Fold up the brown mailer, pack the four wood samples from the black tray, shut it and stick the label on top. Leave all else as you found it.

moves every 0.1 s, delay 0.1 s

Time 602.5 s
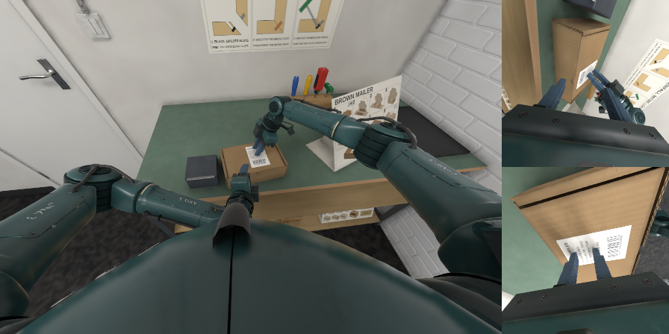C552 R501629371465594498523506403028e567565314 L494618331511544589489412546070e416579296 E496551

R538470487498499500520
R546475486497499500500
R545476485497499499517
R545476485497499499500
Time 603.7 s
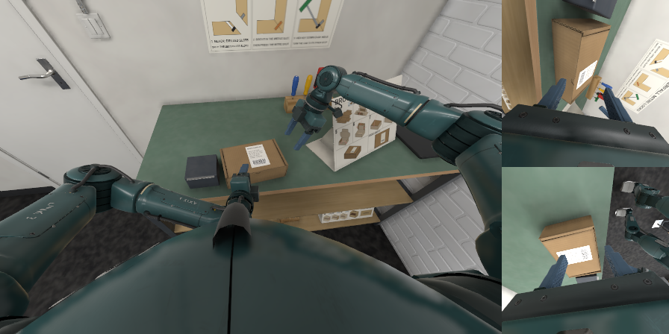C552 R532607361467594492525500403069e595554305 L494618332511544589489412546070e416579296 E496551

hold
hold
hold
hold
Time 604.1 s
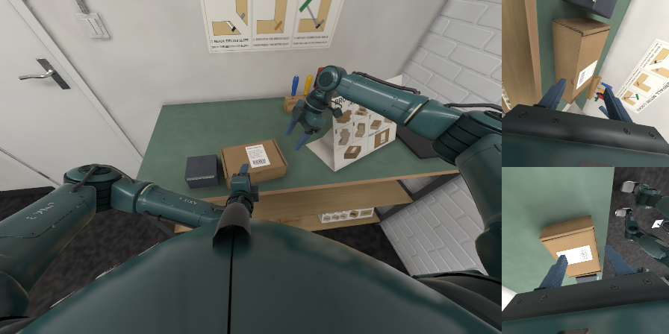C552 R532607361467594492525500403069e595554305 L494618332511544589489412545070e416579296 E496551

hold
hold
hold
hold
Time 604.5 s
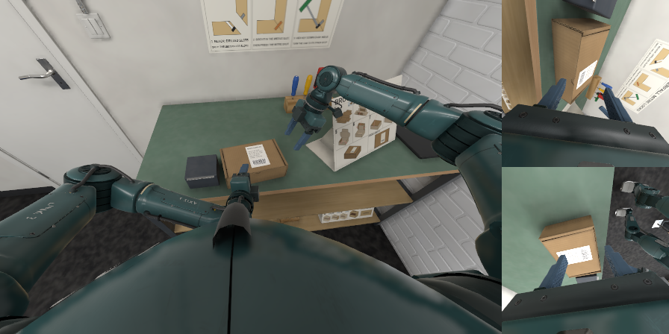C552 R532607361467594491525500403069e595554305 L494618332511544589489412545070e416579296 E496551

done
